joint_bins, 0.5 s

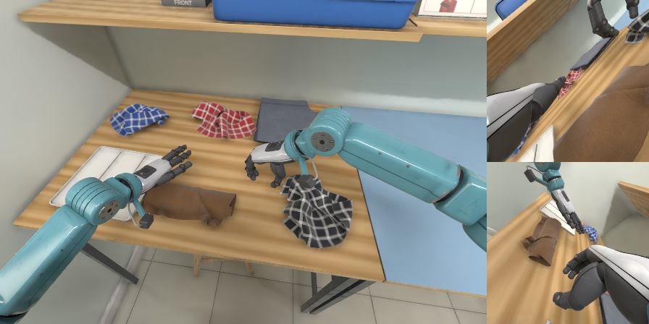R joints 73 24 -74 94 69 -59 -4, 500 10 872, 0 0 -100, 36 93 0, 40, tips 15 19 124, 21 74 125, 4 74 126. L joints 1 35 -7 123 23 -51 13, 483 261 825, 32 -6 -94, -91 23 -33, 28, tips 55 -104 74, 26 -141 100, 4 -153 102. Torso joints 271. Base. Head 9 49. Camera 160 12 1323, 65 10 -75, 15 -99 0

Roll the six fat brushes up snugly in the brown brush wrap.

128 128 128 128 128 128 128 106 128 128 128 128 128 128 128 128 128 136 172 135 125 196 126 106 75 128 128 128 128 128 128 128 128 128 128 128 128 128 128 128
